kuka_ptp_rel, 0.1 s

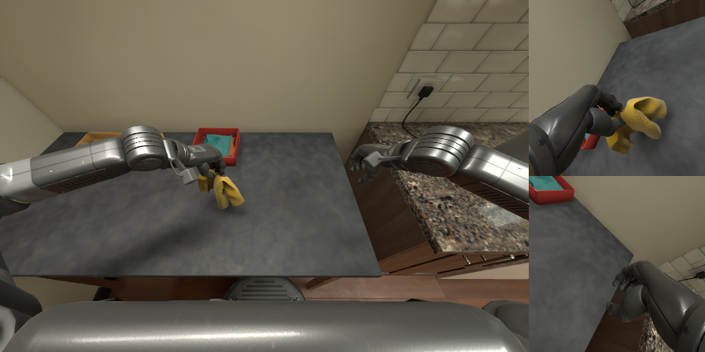R joints 53 76 -54 132 57 -69 48, 394 -282 173, 0 0 -100, 99 14 0, 34, tips 15 22 124, 21 71 125, 4 71 125, -12 71 121, -27 74 109. L joints 74 62 -80 128 61 -56 31, 400 152 158, 5 -2 -100, -76 65 -5, 0, tips 18 -40 124, 25 -55 125, 5 -53 126, -12 -50 122, -27 -51 109. Torso joints 369. Base. Head 0 53. Camera 67 0 594, 60 0 -80, 0 -100 0

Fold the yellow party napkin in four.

L: PTP_REL {A1 -0.89, A2 0.89, A3 0.35, A4 1.30, A5 -2.92, A6 -1.08, A7 4.48}
